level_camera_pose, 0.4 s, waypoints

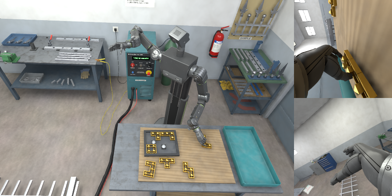R -216 774 1255, -38 24 -90, -92 -13 36, 81, tips 13 -10 103, 18 89 104, 3 90 105, -11 90 102, -24 88 86. L 549 1399 859, 76 64 -11, 14 1 99, 35, tips 13 -6 105, 13 -71 105, 5 -37 57, -8 -34 52, -17 -33 47. Base. Camera 1446, 3 71 70, 100 -4 0
R446694564462524410408487536081t500500500i500500500m500500500r500500500l500500500 L637850465576564489514501599035t500500500i500500500m500500500r500500500l500500500 B500500500

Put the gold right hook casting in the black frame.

L634840464576561478527500596020t501476497i502523496m500500497r500500497l500499497
